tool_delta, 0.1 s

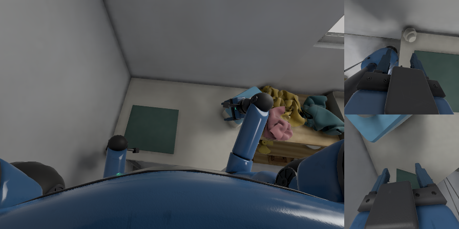R 279 689 367, -25 91 32, 14 36 -92, 72. L -301 810 178, -36 93 3, 19 4 98, 54. Camera 904, 0 89 45, 100 0 0

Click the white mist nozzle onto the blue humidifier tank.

R468509508500485510500 L510513511508501486500
